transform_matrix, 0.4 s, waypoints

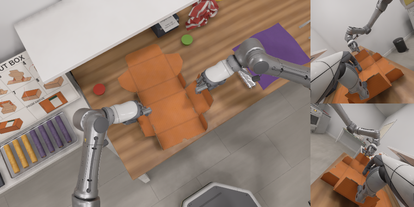R 608 -150 142, 4 33 -94, 13 93 34, 22, tips 15 24 123, 17 78 123, 7 47 80, -11 44 71. L 647 117 142, -5 -33 -94, 14 93 -34, 22, tips 15 -25 122, 17 -77 124, 7 -47 80, -11 -43 71. Base. Camera 362 193 1136, 29 -14 -95, -53 -85 -3
right matrix: -0.991 0.130 0.045 0.608 0.137 0.933 0.334 -0.150 0.001 0.337 -0.942 0.142; gripper: 0.022; thumb: 0.015 0.024 0.123; index: 0.017 0.078 0.123; middle: 0.007 0.047 0.080; ring: -0.011 0.044 0.071
left matrix: -0.989 0.135 -0.055 0.647 0.146 0.932 -0.331 0.117 0.006 -0.336 -0.942 0.142; gripper: 0.022; thumb: 0.015 -0.025 0.122; index: 0.017 -0.077 0.124; middle: 0.007 -0.047 0.080; ring: -0.011 -0.043 0.071
base: 0.000 0.000 0.000

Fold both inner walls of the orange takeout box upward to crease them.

right matrix: -0.990 0.131 0.046 0.602 0.139 0.931 0.336 -0.193 0.001 0.339 -0.941 0.117; gripper: 0.021; thumb: 0.015 0.024 0.122; ring: -0.010 0.044 0.071
left matrix: -0.989 0.134 -0.055 0.654 0.145 0.931 -0.334 0.161 0.006 -0.339 -0.941 0.116; thumb: 0.015 -0.024 0.122
